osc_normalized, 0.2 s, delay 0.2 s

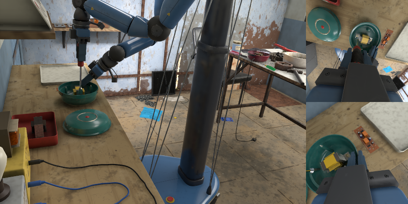R 481 -159 859, 65 -28 -70, -41 -91 -2, 11. L 508 -36 1022, 4 0 -100, 9 -100 0, 33. Base. Camera 665 1119 1350, -37 -83 -41, -93 37 8

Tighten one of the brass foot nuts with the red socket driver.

[0.000, 0.000, 0.000, 0.000, 0.000, 0.000, 1.00, 0.003, 0.002, 0.010, -0.001, -0.004, -0.005, 1.00, 0.000, 0.000, 0.000]
